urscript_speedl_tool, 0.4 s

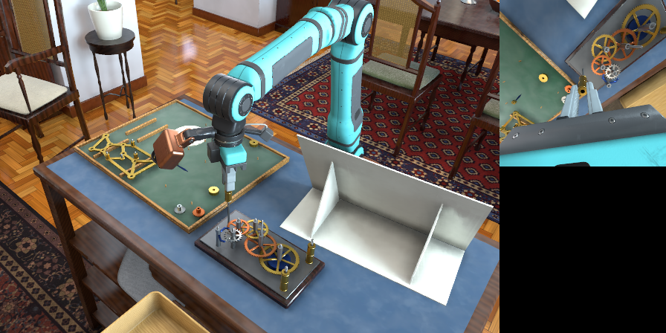R -29 665 797, 0 100 0, 34 0 -94, 16. Base. Camera 820, 2 61 79, 100 -3 0

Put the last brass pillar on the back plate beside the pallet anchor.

speedl(in_tool([0.000, 0.001, 0.026, 0.00, 0.00, 0.00]), a=5)
rq_move(254)
set_base([0.000, 0.000, 0.000])
